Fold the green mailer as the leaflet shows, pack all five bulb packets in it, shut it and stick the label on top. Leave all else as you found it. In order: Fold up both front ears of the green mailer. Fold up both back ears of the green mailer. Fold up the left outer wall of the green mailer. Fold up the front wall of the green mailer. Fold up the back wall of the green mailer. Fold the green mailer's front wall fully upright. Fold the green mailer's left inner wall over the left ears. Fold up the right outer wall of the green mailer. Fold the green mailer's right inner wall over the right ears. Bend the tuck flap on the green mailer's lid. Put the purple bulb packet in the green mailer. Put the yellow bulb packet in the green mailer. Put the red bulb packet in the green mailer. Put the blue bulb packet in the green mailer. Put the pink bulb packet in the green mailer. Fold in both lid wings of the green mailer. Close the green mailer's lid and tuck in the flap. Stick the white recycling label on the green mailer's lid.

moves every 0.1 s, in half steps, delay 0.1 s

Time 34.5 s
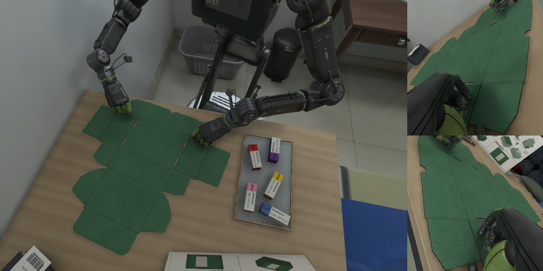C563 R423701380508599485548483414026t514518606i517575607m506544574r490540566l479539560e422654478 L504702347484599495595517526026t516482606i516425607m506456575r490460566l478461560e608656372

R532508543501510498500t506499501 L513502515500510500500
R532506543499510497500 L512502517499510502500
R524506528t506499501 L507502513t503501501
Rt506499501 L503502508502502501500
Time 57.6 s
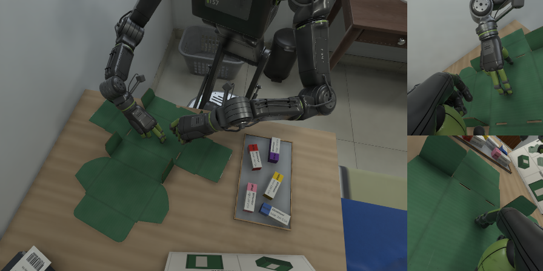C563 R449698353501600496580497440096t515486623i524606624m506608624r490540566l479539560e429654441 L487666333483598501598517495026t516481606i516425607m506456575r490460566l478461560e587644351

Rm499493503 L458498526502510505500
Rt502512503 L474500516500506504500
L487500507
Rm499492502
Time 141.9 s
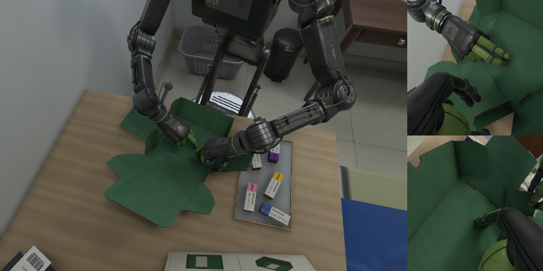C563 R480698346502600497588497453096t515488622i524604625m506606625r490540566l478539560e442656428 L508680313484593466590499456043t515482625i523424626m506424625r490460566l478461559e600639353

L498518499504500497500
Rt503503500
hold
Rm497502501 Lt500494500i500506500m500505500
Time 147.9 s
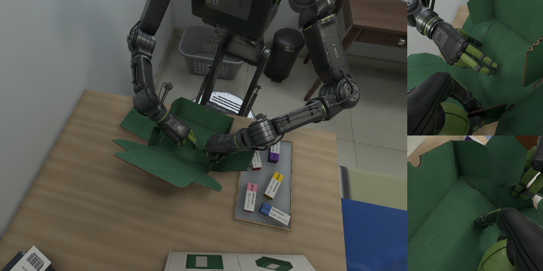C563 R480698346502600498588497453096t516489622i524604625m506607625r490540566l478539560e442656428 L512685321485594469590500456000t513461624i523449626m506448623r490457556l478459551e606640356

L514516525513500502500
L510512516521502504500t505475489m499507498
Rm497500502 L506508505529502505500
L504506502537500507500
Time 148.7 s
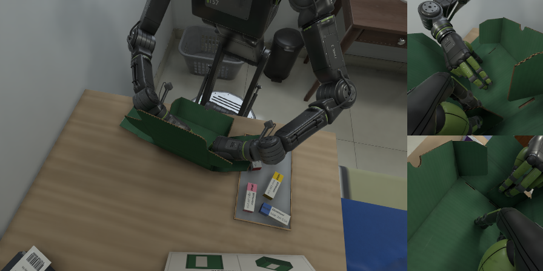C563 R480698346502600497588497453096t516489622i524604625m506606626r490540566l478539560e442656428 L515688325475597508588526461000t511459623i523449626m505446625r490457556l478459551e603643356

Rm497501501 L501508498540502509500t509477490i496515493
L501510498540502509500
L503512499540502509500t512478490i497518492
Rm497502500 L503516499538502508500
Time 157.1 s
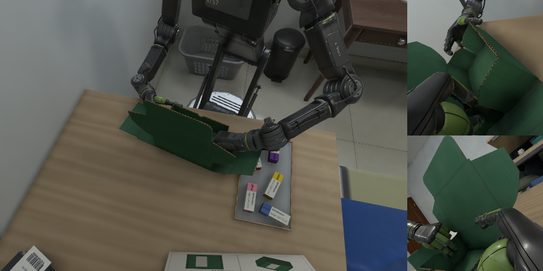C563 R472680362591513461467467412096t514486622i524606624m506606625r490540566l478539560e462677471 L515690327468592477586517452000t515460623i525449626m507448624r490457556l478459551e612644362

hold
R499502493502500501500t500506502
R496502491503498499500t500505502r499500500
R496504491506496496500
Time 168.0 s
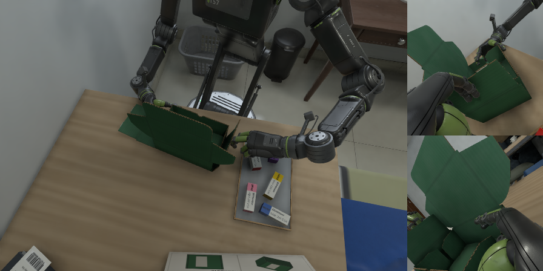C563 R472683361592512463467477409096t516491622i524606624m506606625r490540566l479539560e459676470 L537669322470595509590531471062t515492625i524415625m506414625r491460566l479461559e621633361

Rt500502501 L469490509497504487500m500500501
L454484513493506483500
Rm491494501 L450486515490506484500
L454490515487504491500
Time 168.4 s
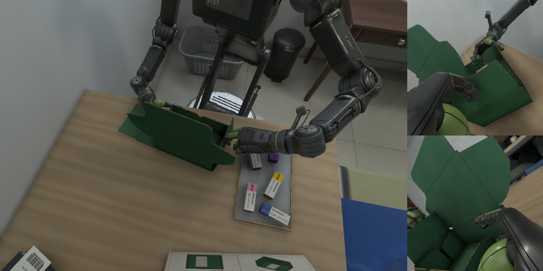C563 R472684361592512463467477409096t515489623i524606624m506606625r490540566l479539560e459676470 L530666324480598506592520466062t515492625i524415625m506415625r491460566l479461559e616633357

L461496516484502501500
L465504516483500507500
Rm491495501 L468510515486500506500e503504504
L468514511491500504500m500498500
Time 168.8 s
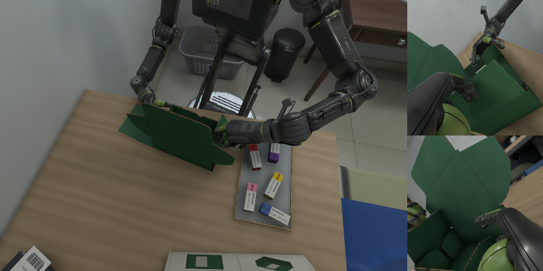C563 R472684361592512463467477409096t515490623i524606624m506606625r490540566l479539560e459676470 L523666327479598495591518463061t515492625i524415625m506416625r491460566l479461559e615634357

L469518509m500497500
Rr501501500 L473518509i500496500m500499500
L484512505500500500500
Li500494501m500501500
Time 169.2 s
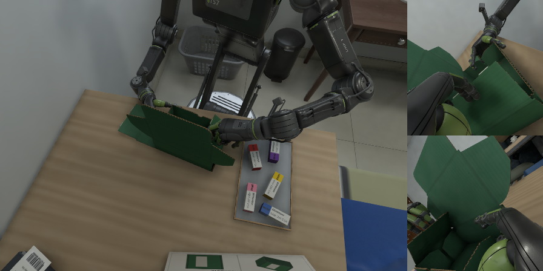C563 R472684361592512463467477409096t515490623i524606624m506606625r490540566l479539560e459676470 L518669330477597493591518463061t515492625i523419625m506414625r491460566l479461559e613636357

Rr500501501 Li501493501
Li501493500
Rt500502500 Li501493500
Li501493500
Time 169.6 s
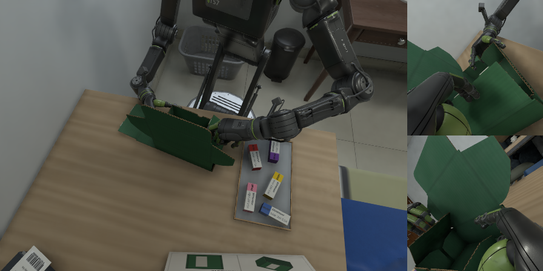C563 R472684361592512463467477409096t515490623i524606624m506606625r491541566l479539560e459676470 L518669330477597493591519463061t515492625i524417626m506414625r491460566l479461559e613636357

Li501493500
Rr499500501
Rm490496501 Li500494499
hold
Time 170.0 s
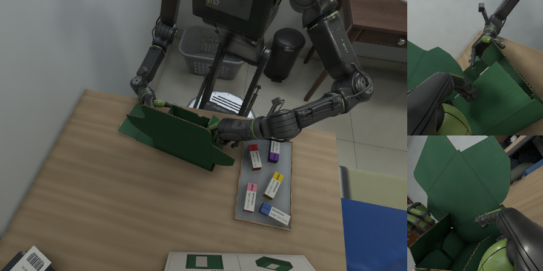C563 R472684361592512463467477409096t516491623i524606624m507606625r491540566l479539560e459676470 L518669330477597493591519463062t515492625i524414626m506414625r491460566l479461559e613636357

hold
hold
hold
Li501497500
Rm490495501
hold
Rr499501501 Li500498500
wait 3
Li501499500
Rm489494500
Rt499502501
Rr500500501
hold
Rm489496501 Li501500500
hold
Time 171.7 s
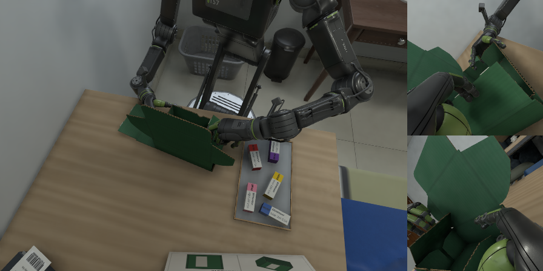C563 R472684361592512464467477408096t515490623i524606624m506606625r490540566l479539560e459676470 L518669330477597493591519463063t515492625i524414625m506414625r491460566l479461559e613636357

hold
Rm489496501r501501501 Li500500499
L495504497i499500500
L490516502
Rr500501500 L484526505501500498500
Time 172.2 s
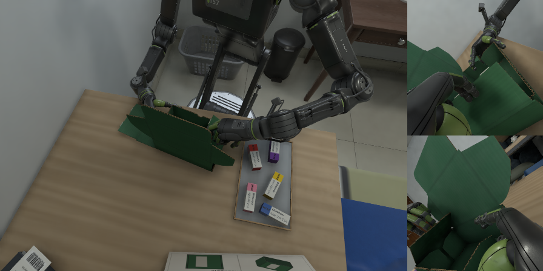C563 R472683361592512464467477408096t515490623i524606624m506607625r491540567l479539560e459676470 L517670330477597493591519463062t515492625i524414625m506414625r491460566l479461559e613636357

Rt500502500 L483534507504500497500
L487536509506500496500i501500500
L491536509507500495500
Rr499500501 L495536511507500495500
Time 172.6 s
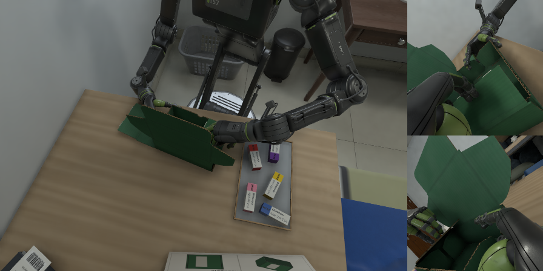C563 R472683361592512464467477408096t515491623i524606624m506607625r491541566l479539560e459676470 L515677332479598496591519464063t515492625i523414625m506414625r491460566l479461559e610640358

Rt501501500 L498536513510500494500
L501536512512500495500i501501501
L502534510512500495500
Rt500501501 L505536507510500494500i500501500
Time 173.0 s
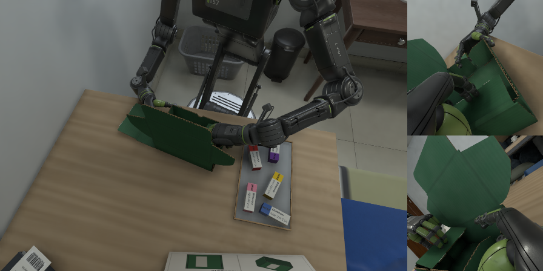C563 R472683361592512464467477408096t516491622i524606624m506607625r490540566l479539560e459676469 L515683335481598503592519465063t515492625i524414626m506414625r491460566l479461559e609642358

L505536503
L505534498
Lm500501500
R500524500 L504520496i499500500r499500503
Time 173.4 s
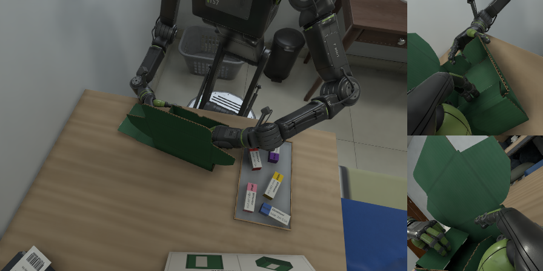C563 R472683361592512464467477408096t516489623i524606624m506607625r490540567l479539560e459676469 L516688336482598505592518465062t515492625i524415625m506414625r490459563l479461559e608644359

Rm489494502 Lm500501500r499500503
Rr500500499
Lm500501500
Rm489493501 L504518496504500497500r500501504
Lr500501505
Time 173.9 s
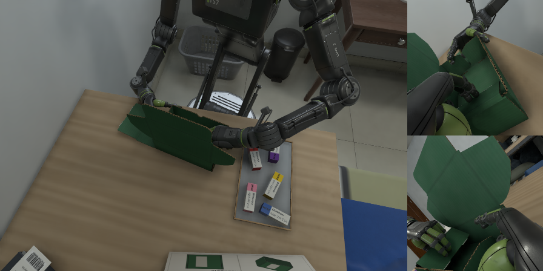C563 R472683361592512464467477408096t516489623i524606624m506608626r490540566l479539560e459676469 L516688336483598505592518465062t515492625i523414625m506414625r490458562l479461559e608644359

Rm489493501r501500500 Lt500497500r500502506
L505518494490498497500t500496500r500502504
Rt499503500 L506518492475496496500t500492500i501500500m500500501r500501504
L509518491468496497500t500498500i500502500m500502500r500501503
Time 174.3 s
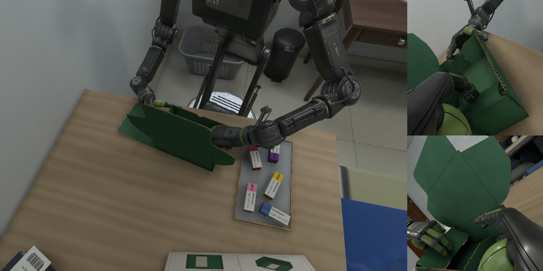C563 R472683361593512464467476408096t516490623i524606624m506607626r491540566l479539560e459676469 L516688335483599498592515464060t515489625i523414625m506414625r490459563l479461559e609643360

Rr499500500 L509516491467496499500t500496499i500505500m500504499r500501501l500500499
Rt500502501 L508514493467496499500t500496499i499507500m500506499r500501500l500500498
L506512492467496499500r500500499
Rm489493500 L506508492478496500500t500496500i500507500m500505500
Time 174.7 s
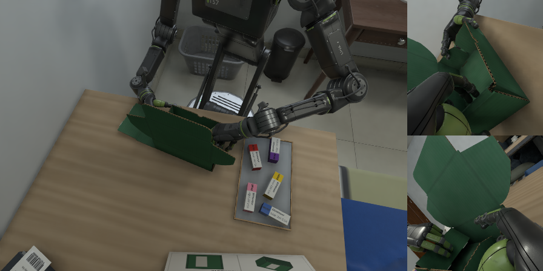C563 R472683361592512464467477408096t515490623i524606624m506606626r490540566l479539560e459676469 L517689334484595473593505464052t515484624i524415625m506418625r490459564l478461558e614642362

Lt500496500i500507500m500504500
Rt500502500 L504504493498498499500i500507500m500504500
Rm490495501 Lt500497500i499508500m500504500
Lt500497500m500504500
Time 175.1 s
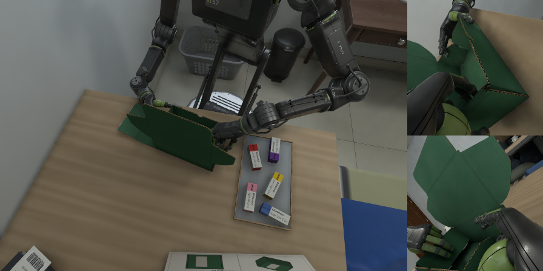C563 R472683361593512464467477408096t515490623i524606624m506605625r490540566l479539560e459676469 L517689333485593466593502464045t515480624i524418625m506421625r490459563l478461557e616642363

Rm489496501 Li499507500m500504500
Li499507499m500504499
Rm489496501 Lt500498499i500507499m500504499
hold
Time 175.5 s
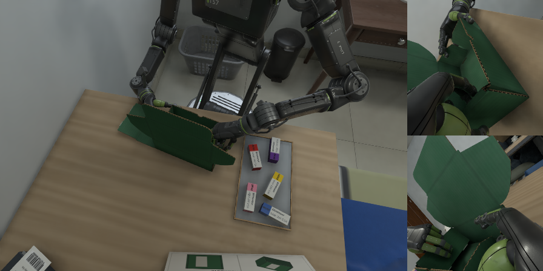C563 R472683361592512464467477408096t516491623i524606624m506606625r490540566l479539560e459676469 L517689333485593466593502464040t515477624i524421625m506424625r490459563l478461557e616642363

Lt500498500
Rr501500501
hold
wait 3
Rr499501500 Lt500498500i499507500m500504500
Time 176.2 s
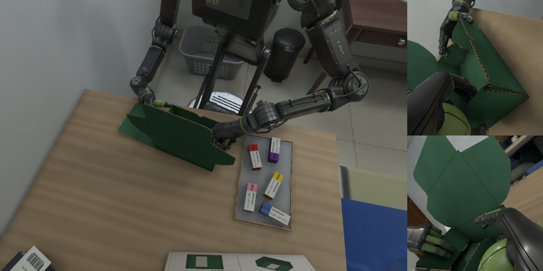C563 R472683361592512464467477408096t516491623i524606624m506606625r491540566l479539560e459676469 L517689333485593466593502464036t515475624i524422625m507425625r490459563l478461557e616642363

hold
hold
hold
hold
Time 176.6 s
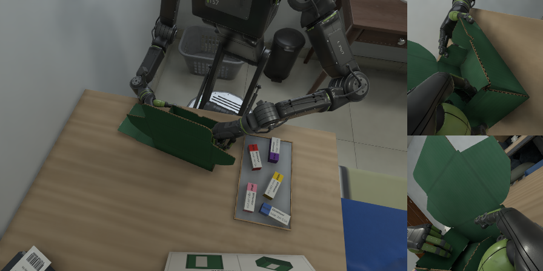C563 R472683361592512464467477408096t516491623i524606624m506606625r490540566l479539560e459676469 L517689333485593466593502464033t516473624i524424626m507426625r490459563l478461557e616642363

hold
hold
Rt499502501
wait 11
Rt500502500
hold
hold
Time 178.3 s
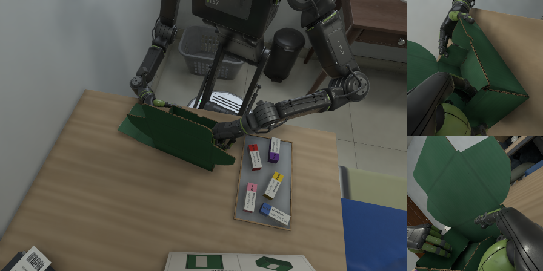C563 R472683361592512464467477408096t515491623i524606624m506607625r490540566l479539560e459676469 L517689333485593466593502464033t516473624i524424626m507426625r490459563l478461557e616642363

Rt500502501 Lt500498499i500507499m500505499
Rt500501501r500500501
hold
hold
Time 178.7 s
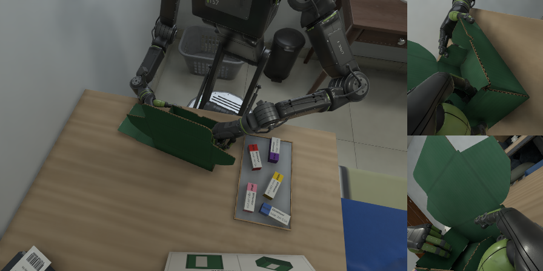C563 R472683361592512464467477408096t515489623i524606624m506607625r490540566l479539560e459676469 L517689333485593466593502464029t516471623i524426625m507428625r490459563l478461557e616642363

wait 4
Rr500501500
Rt499503500
hold
hold
hold
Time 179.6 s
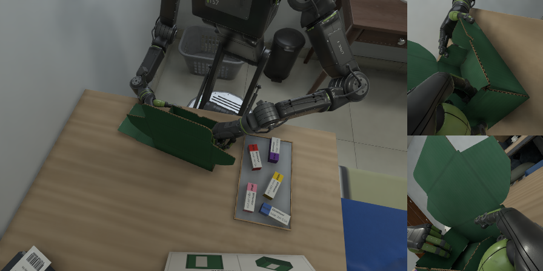C563 R472683361592512464467477408096t515491623i524606624m506607625r490540566l479539560e459676469 L517689333485593466593502464028t516471623i524427625m507429625r490459563l478461557e616642363

Rm490494501r499500500
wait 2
L504500491506500496500
Rt500502501 L505496489513500493500t500502501i499504500m500501500
Rr501500500 L508500488512500495500t499509501i500498500m500496500r500501501l501500501
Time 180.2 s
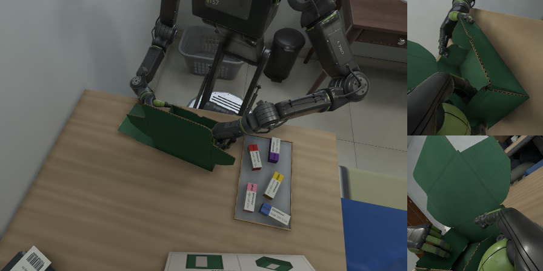C563 R472683361592512464467477408096t515491623i524606624m506606625r489540566l479539560e459676469 L517689333486593467593502464028t516471623i524427625m507429625r490459563l478461557e615642363

L510506489t499514501i500494500m500492500r500500502l500500502
Rm489495501 L510516489t500513501i500493500m500492500
L506526492t500505501i500499500m499497500r500500503
Rt500502500 L501530494501498498500m499501500
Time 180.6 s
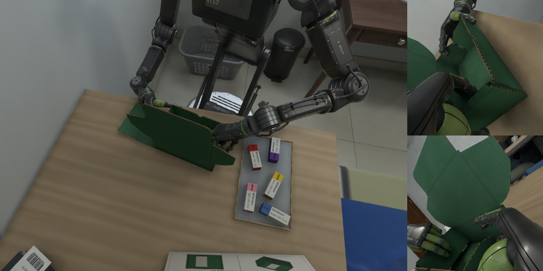C563 R472683361592512464467477408096t515490623i524606624m506606625r490540566l479539560e459676469 L518689333487595471593502464047t515483624i524420626m507422625r490458563l478461559e615641362

L499530497t500495500i500500499m500505500r501502505
L496530498i500499500m500505500r501502505
L496530500t500494500m500501500
Rm490494501 Lm500499500
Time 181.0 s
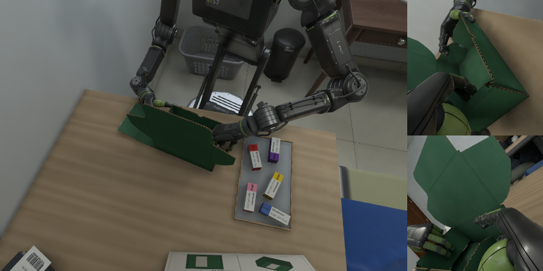C563 R472683361593512464467477408096t515491623i524606624m506607625r490540566l479539560e459676469 L517690332486594470594502465044t515481624i524419625m506424625r490459559l478461559e614643362

L500528500t500496500m500498500
Lt500496500r500500508
Lt500496500
Lt500496500
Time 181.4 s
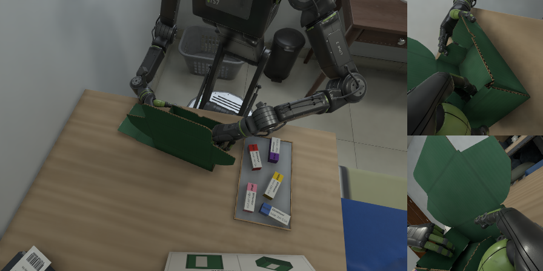C563 R472683361593512464467477408096t515491623i524606624m506606625r490540566l479539560e459676469 L516690332486594470594502465040t515476625i524419626m506422625r490460558l478461559e613643362

Lt500496500
Lt500496500
Lt500496500
Lt500496500
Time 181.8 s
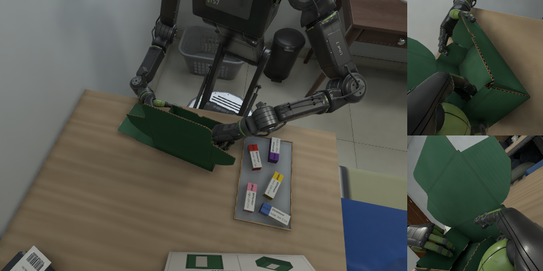C563 R472683361593512464467477408096t515491623i524606624m506606625r490540566l479539560e459676469 L516690332486594470594502465035t515471625i524419626m506422625r490460558l478461559e613643362

Lt500501500
L503520499t501485495i499509499m500508498r500500507l501500499
L505514498t503469486i498518497m500516495r500499504l501499497
L505508498t505459477i498523495m499522492r500499501
L506504496m499516494r500499499
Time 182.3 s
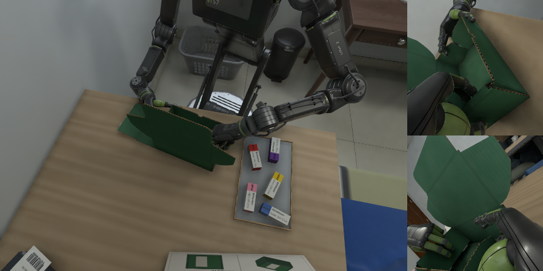C563 R472683361593512464467477408096t515490622i524606624m506606625r490540566l479539560e459676469 L517690333487595470593502465025t515467624i523425625m506428624r490459559l478461558e613643362

Lt506459477i499512497m499512497r500500499l501499498
L504502497t506459476m500509498l501500498
Rr499500500 Lt506459476i499509498m500510498r500501499l500500498
Lm500511496l500500498
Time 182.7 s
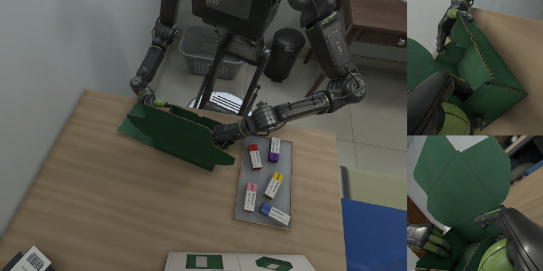C563 R472683360592512464467477408096t516490622i524606624m506606625r490540566l479539560e459676469 L518690332489595470593500464010t515462623i523436623m505437622r490455558l479459555e614642361

Li499510497l500500498
Ll500499498
Rr500500501 Ll500499498
Ll500499498
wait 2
